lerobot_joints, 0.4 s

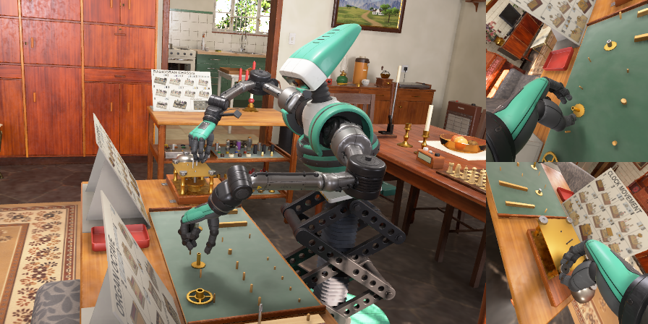R joints 136 60 -120 123 94 -43 12, 490 -112 117, -1 0 -100, 64 77 -1, 17, tips 14 31 123, 25 62 125, 6 63 125, -10 40 63, -21 40 57. L joints 32 82 -14 81 109 -64 -48, 527 504 63, 0 0 -100, -81 58 0, 30, tips 15 -24 124, 24 -69 125, 6 -69 125, -10 -40 66, -22 -39 60. Torso joints 134. Base. Camera 603 1579 595, -15 -95 -27, -99 13 8
{"right_j1.pos": 136.0, "right_j2.pos": 59.8, "right_j3.pos": -120.2, "right_j4.pos": 123.1, "right_j5.pos": 93.5, "right_j6.pos": -43.0, "right_j7.pos": 11.9, "right_grip.pos": 17, "right_thumb_x.pos": 14.3, "right_thumb_y.pos": 30.7, "right_thumb_z.pos": 123.5, "right_index_x.pos": 24.6, "right_index_y.pos": 61.9, "right_index_z.pos": 125.3, "right_middle_x.pos": 6.3, "right_middle_y.pos": 63.0, "right_middle_z.pos": 124.9, "right_ring_x.pos": -9.9, "right_ring_y.pos": 40.2, "right_ring_z.pos": 62.8, "right_little_x.pos": -21.3, "right_little_y.pos": 39.5, "right_little_z.pos": 56.7, "left_j1.pos": 32.0, "left_j2.pos": 82.0, "left_j3.pos": -14.4, "left_j4.pos": 81.1, "left_j5.pos": 109.1, "left_j6.pos": -64.1, "left_j7.pos": -48.5, "left_grip.pos": 31, "left_thumb_x.pos": 14.6, "left_thumb_y.pos": -24.4, "left_thumb_z.pos": 124.2, "left_index_x.pos": 23.7, "left_index_y.pos": -69.1, "left_index_z.pos": 125.3, "left_middle_x.pos": 6.2, "left_middle_y.pos": -69.0, "left_middle_z.pos": 124.9, "left_ring_x.pos": -9.6, "left_ring_y.pos": -40.3, "left_ring_z.pos": 66.1, "left_little_x.pos": -21.7, "left_little_y.pos": -39.3, "left_little_z.pos": 59.5, "t1.pos": 134.2, "forward.pos": 0.0, "left.pos": 0.0, "turn_left.pos": 0.0}

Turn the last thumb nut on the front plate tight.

{"right_j1.pos": 134.2, "right_j2.pos": 53.1, "right_j3.pos": -115.5, "right_j4.pos": 130.8, "right_j5.pos": 64.9, "right_j6.pos": -65.2, "right_j7.pos": 76.4, "right_grip.pos": 2, "right_thumb_x.pos": 16.7, "right_thumb_y.pos": 44.8, "right_thumb_z.pos": 119.3, "right_index_x.pos": 22.5, "right_index_y.pos": 52.5, "right_index_z.pos": 122.4, "right_middle_x.pos": 6.1, "right_middle_y.pos": 55.3, "right_middle_z.pos": 122.0, "right_ring_x.pos": -9.8, "right_ring_y.pos": 40.1, "right_ring_z.pos": 58.4, "right_little_x.pos": -20.5, "right_little_y.pos": 40.0, "right_little_z.pos": 53.9, "left_j1.pos": 31.7, "left_j2.pos": 82.4, "left_j3.pos": -14.2, "left_j4.pos": 81.2, "left_j5.pos": 109.4, "left_j6.pos": -64.0, "left_j7.pos": -48.5, "left_grip.pos": 31, "left_thumb_x.pos": 14.9, "left_thumb_y.pos": -24.7, "left_thumb_z.pos": 124.3, "left_index_x.pos": 23.2, "left_index_y.pos": -69.1, "left_index_z.pos": 125.5, "left_middle_x.pos": 6.2, "left_middle_y.pos": -68.2, "left_middle_z.pos": 124.7, "left_ring_x.pos": -9.6, "left_ring_y.pos": -40.3, "left_ring_z.pos": 65.8, "left_little_x.pos": -21.6, "left_little_y.pos": -39.3, "left_little_z.pos": 59.6, "t1.pos": 133.3, "forward.pos": 0.1, "left.pos": -0.1, "turn_left.pos": 0.0}
